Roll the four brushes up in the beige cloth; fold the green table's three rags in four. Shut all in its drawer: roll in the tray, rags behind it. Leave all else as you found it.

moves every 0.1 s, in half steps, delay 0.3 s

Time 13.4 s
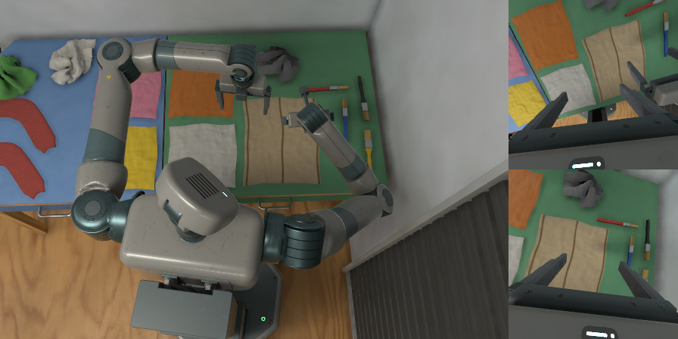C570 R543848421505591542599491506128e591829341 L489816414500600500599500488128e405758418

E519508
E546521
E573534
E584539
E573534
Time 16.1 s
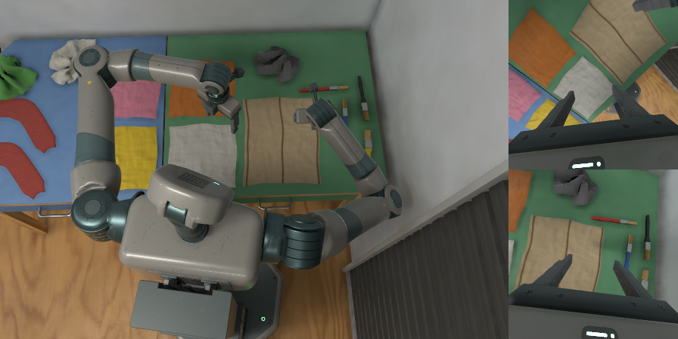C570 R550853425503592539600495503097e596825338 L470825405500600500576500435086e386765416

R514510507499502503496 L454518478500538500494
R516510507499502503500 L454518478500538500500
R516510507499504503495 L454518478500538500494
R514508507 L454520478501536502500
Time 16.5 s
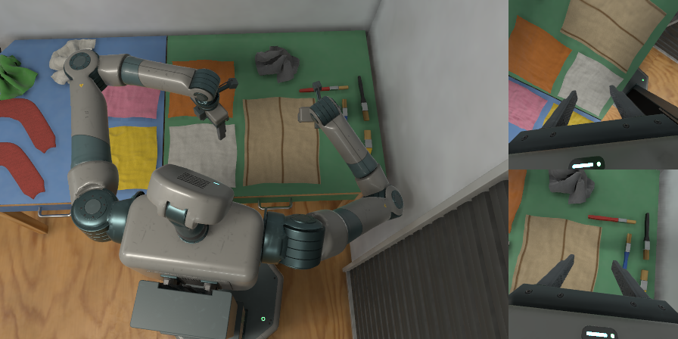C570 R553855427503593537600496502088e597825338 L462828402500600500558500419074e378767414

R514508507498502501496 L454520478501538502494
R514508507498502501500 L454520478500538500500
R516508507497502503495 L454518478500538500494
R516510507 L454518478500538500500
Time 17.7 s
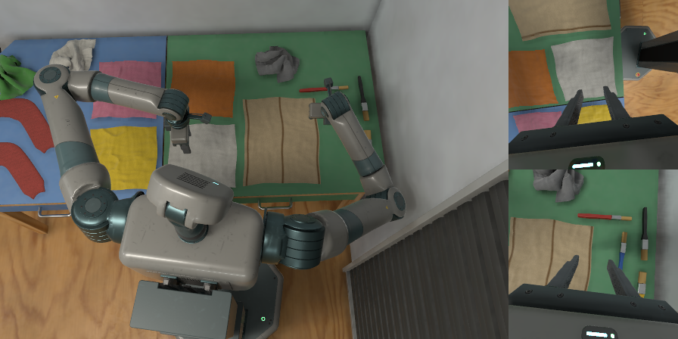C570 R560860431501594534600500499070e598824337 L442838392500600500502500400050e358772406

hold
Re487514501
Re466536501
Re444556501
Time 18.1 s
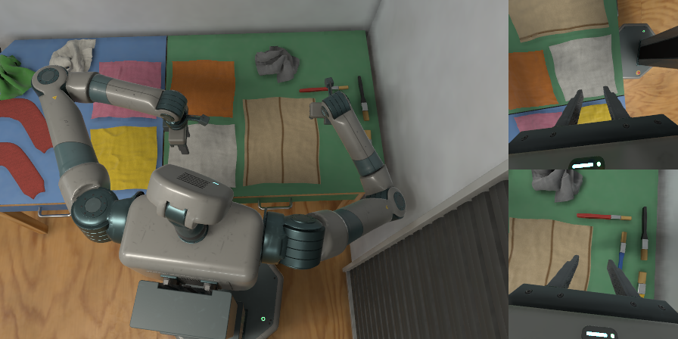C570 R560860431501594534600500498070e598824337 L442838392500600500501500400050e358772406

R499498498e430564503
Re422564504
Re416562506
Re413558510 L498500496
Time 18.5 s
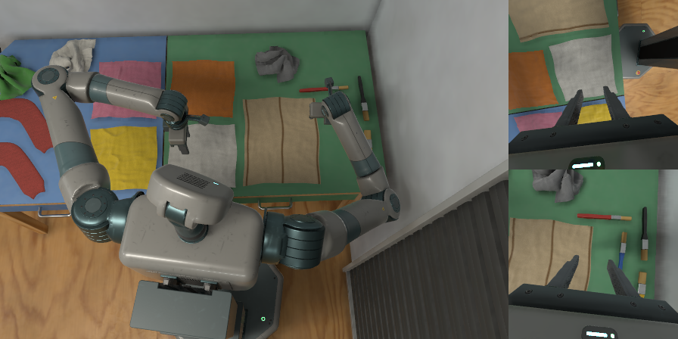C570 R560860431500594534600500499070e591831337 L442838392500600500501500400050e358772406

Re412554512
Re411548515
Re429534512
hold
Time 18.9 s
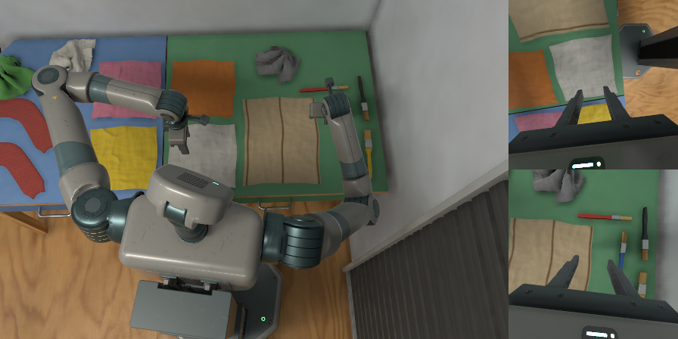C570 R560860431500594534600500499070e577841338 L442838392500600500501500400050e358772406

R501498497
hold
hold
hold
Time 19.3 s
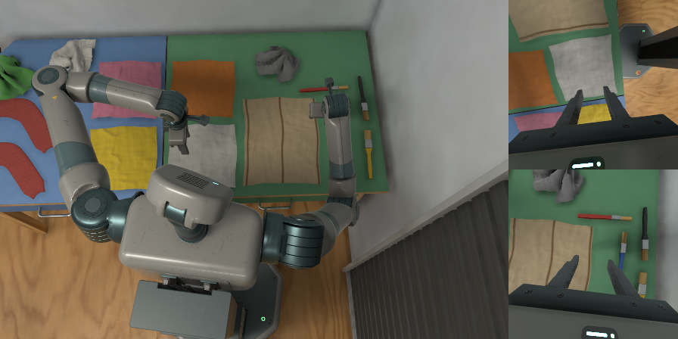C570 R560860431500594534600500499070e568846339 L442838392500600500501500400050e358772406

R542512502500500500491e544484486
R583526507500500500481e567474475
R614538510
R610540511501500502472
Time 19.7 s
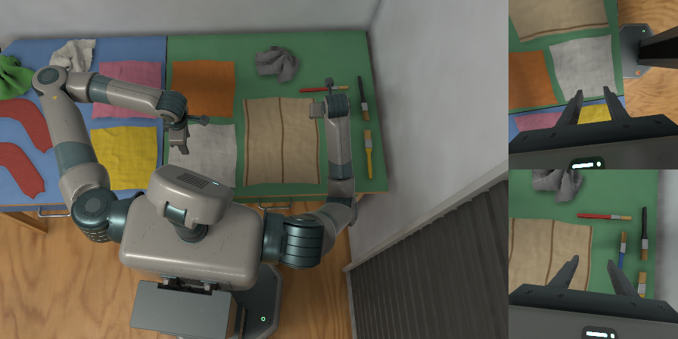C570 R561861431501594534600500499070e570845338 L442838392500600500501500400050e358772406

R590540509
R566538508
R539538506
R521538504
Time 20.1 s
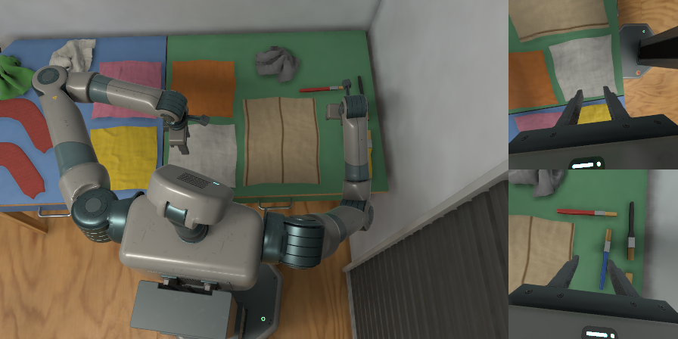C570 R579868433500594534600501499046e580841334 L442838392500600500501500400050e358772406

R510538503
R506538504
R503538503
R502536504
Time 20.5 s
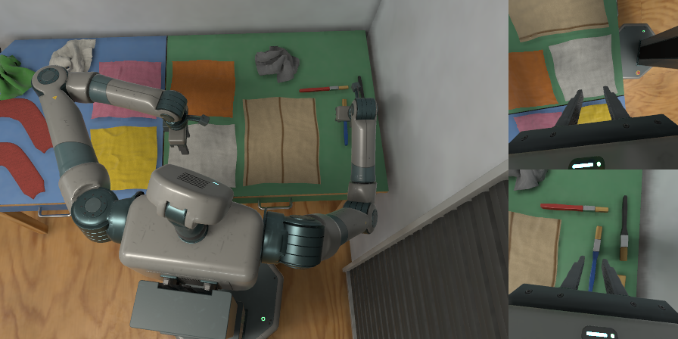C570 R585875434500594534600500498042e581841332 L442838392500600500501500400050e358772406

R501524502
hold
hold
R497498499
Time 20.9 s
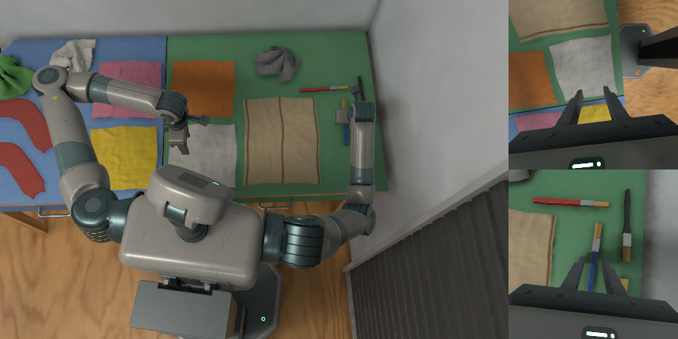C570 R585881435500594534600500498042e580842331 L442838392500600500501500400050e358772406

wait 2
R499498498500500500495
hold
R499498498500500500495
R499496498502500499495
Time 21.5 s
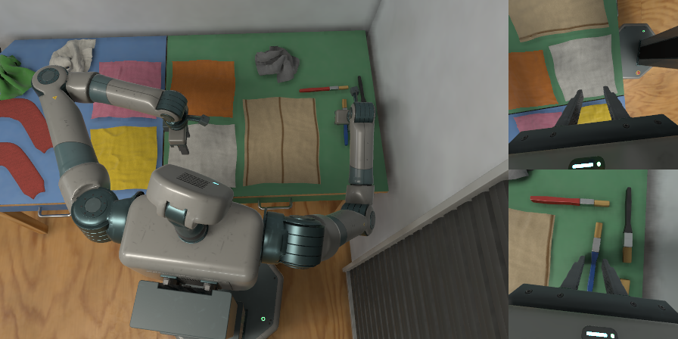C570 R585881435500594534600500498040e580842331 L442838392500600500501500400050e358772406

R499496498502500499495
R499498498500500500495
R499498498500500500495
R499498498500500500495
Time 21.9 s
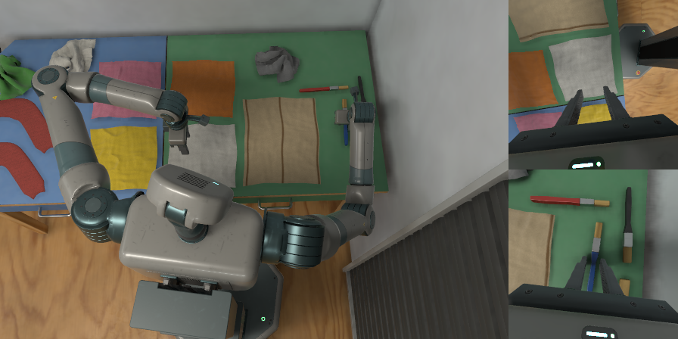C570 R585881435500594534600500498030e580843330 L442838392500600500501500400050e358772406

R499498498500500500495
R499498498500500500495
R499498498500500500495
R499496498500500500495
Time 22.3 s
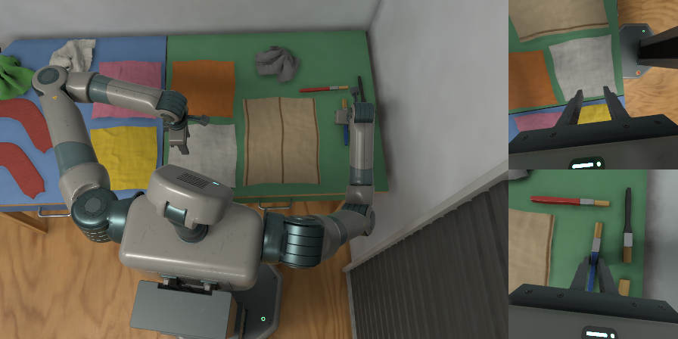C570 R585881435500594534600500498020e580843330 L442838392500600500501500400050e358772406

R499496498500500500495
hold
R497498499500500500496
R497498499500500500505
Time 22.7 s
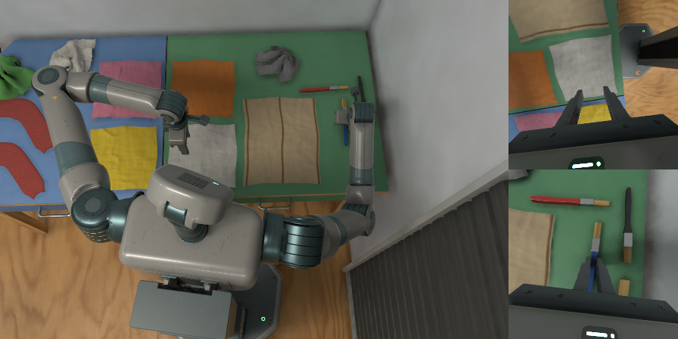C570 R585881435500594534600500498014e580842331 L442838392500600500501500400050e358772406

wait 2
R499480498
R499464498
R497452497
R495452498
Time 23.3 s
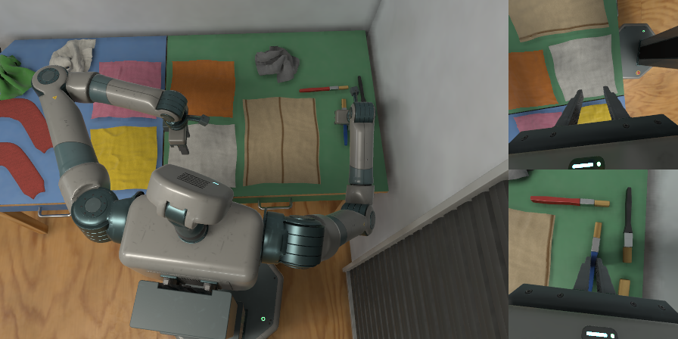C570 R585881435500594534600500498014e580842331 L442838392500600500501500400050e358772406

R492458497
R492468497
R490478496500498500500
R488488496500496500500
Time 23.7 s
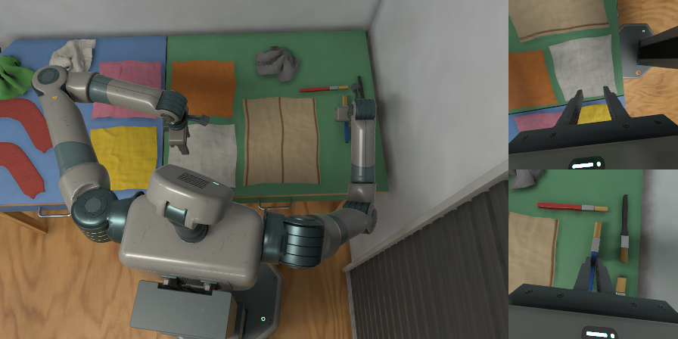C570 R584873435500594534600500498014e581841333 L442838392500600500501500400050e358772406

R484494493500492500500
R481496490500488500500
R475496486500482500500
R471496482500478500500
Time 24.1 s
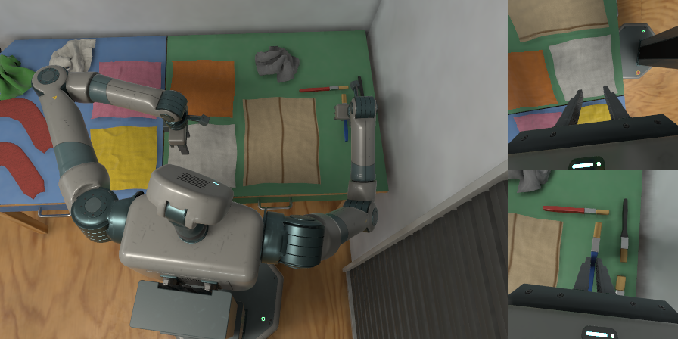C570 R582871435500594534600500500014e582840333 L442838392500600500501500400050e358772406

R466496479500474500500
R460498477500472500500
R458498476500468500500
R455498475500464500500
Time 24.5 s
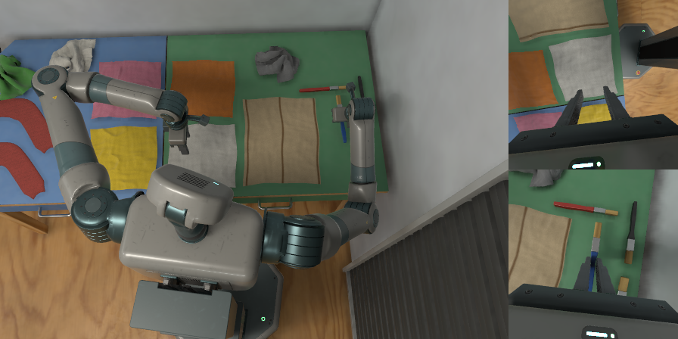C570 R578871432496594534599500512014e583840331 L442838392500600500501500400050e358772406

R454496473500460500500
R451496470500458500500
R449496469501458502500e505500491
R446498468501456502500
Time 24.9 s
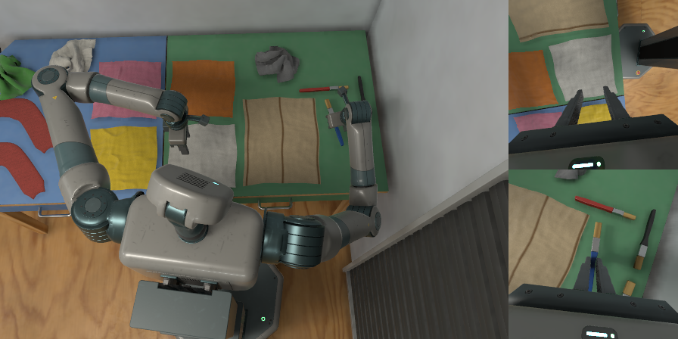C570 R570870428489594532594500534014e584840329 L442838392500600500501500400050e358772406

R445498466501454502500
R445498466500452500500
R445496466500452500500
R443496467500452500500
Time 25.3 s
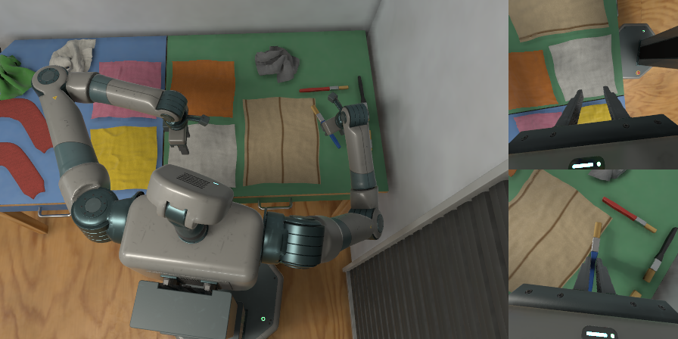C570 R563870423482594529584500554014e586840326 L442838392500600500501500400050e358772406

R443496467500452500500
R443498465498452501500
R443498467498452501500e513486510
R445498466500454500500e522478512
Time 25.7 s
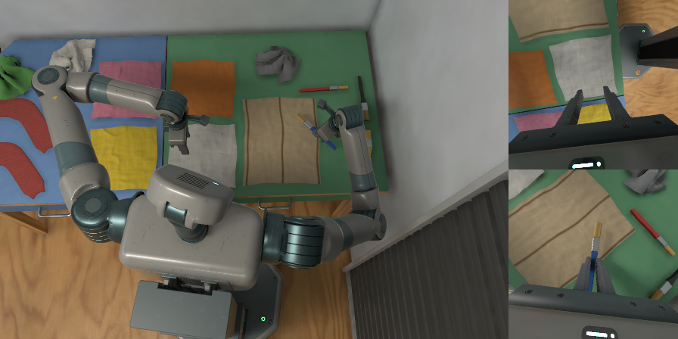C570 R553870418475594523566499575014e588839326 L442838392500600500501500400050e358772406

R446498468501456502500e519480514
R448496467501456502500
R449496469499458503500
R451498470500460500500
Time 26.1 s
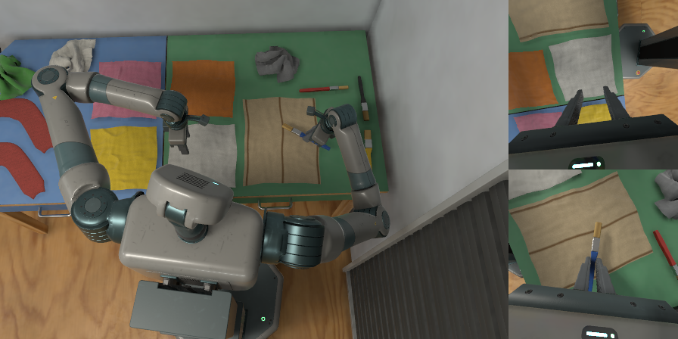C570 R543870412469594514541500591014e591836327 L442838392500600500501500400050e358772406

R453498474500464500500e503488523
R456498477500466500500e512478523
R460498477500470500500e512480523
R464498480500474500500
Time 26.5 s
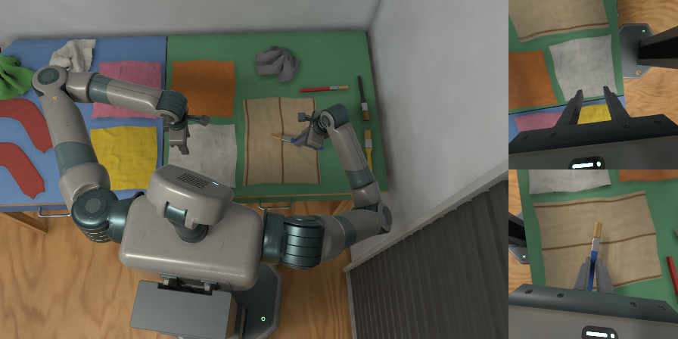C570 R536870408467594508522500598014e591835330 L442838392500600500501500400050e358772406

R467498483501478502500
R471496486500482500500
R476496488500486500500
R479498491
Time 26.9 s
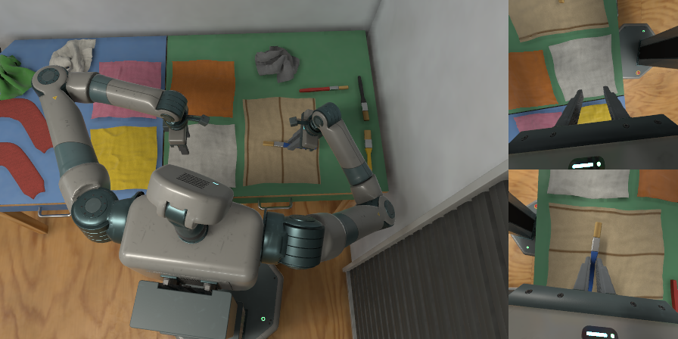C570 R530870405466594502506500600014e592833333 L442838392500600500501500400050e358772406

R483502494
R485506495500498500500
R488514496
R490522496
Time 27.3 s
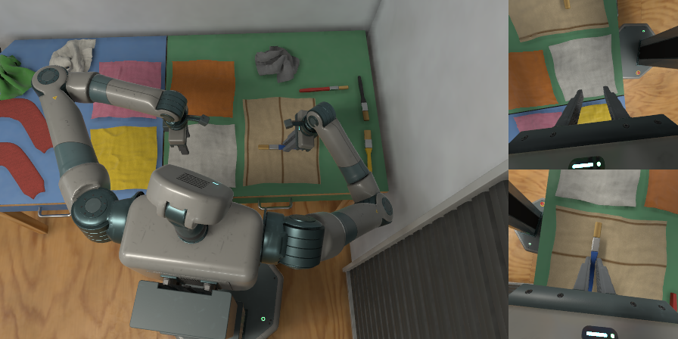C570 R526870404466594500499500600014e591833335 L442838392500600500501500400050e358772406

R492530497
R493534499
R495536498
R495534498
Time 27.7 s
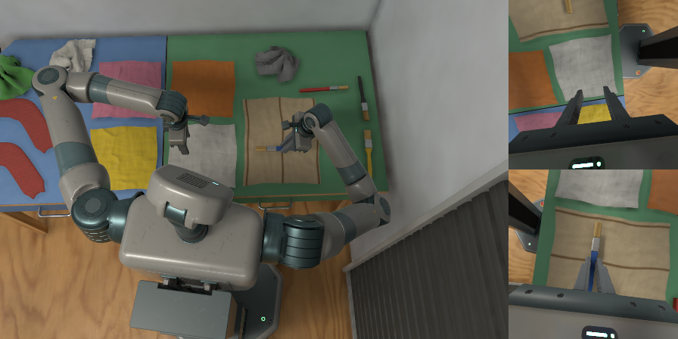C570 R524874403466594499499500600014e589834334 L442838392500600500501500400050e358772406

R497524497
R497512499
hold
hold
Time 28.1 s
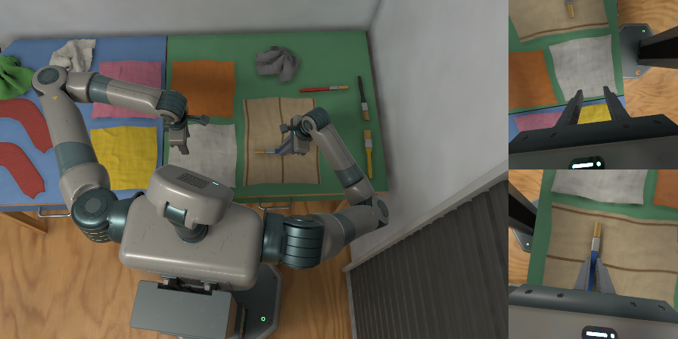C570 R524879403466594500499500600014e588836332 L442838392500600500501500400050e358772406

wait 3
R501498497
hold
hold
R501498497500500500514
hold
hold
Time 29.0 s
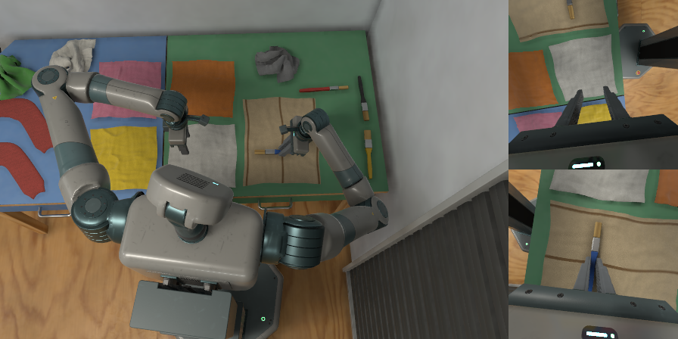C570 R524880403466594500499500600014e588836332 L442838392500600500501500400050e358772406

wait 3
R500482500
R500466500500500500503
R502452499
R504452498
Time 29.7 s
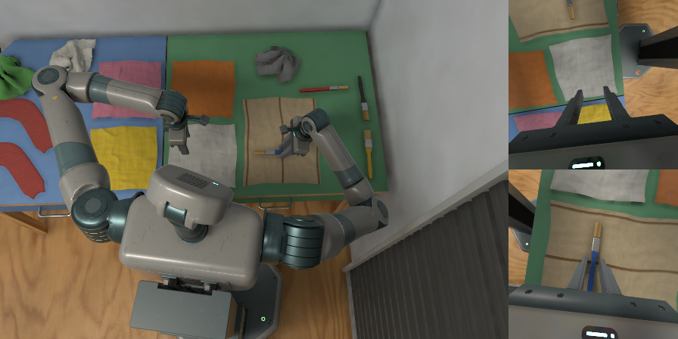C570 R524880403466594499499500600028e588836332 L442838392500600500501500400050e358772406

R506458498
R506468500
R508480499
R509490501
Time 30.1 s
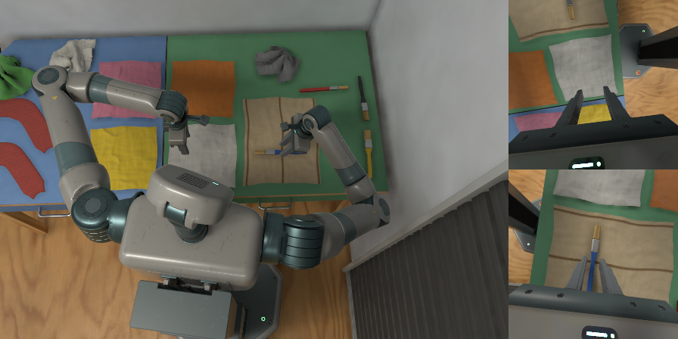C570 R524873404466594500499500600031e590834335 L442838392500600500501500400050e358772406

R509496501500502500500
R512498504500504500503
R515498505500506500500
R517496506500508500500e498500496
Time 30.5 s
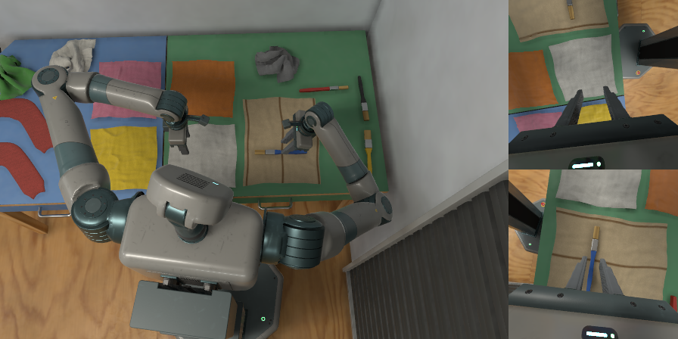C570 R526870404466594500499500600031e591833335 L442838392500600500501500400050e358772406

R519496510502508499500
R520498511502510499500
R522498512502512499500
R526498515501514497500
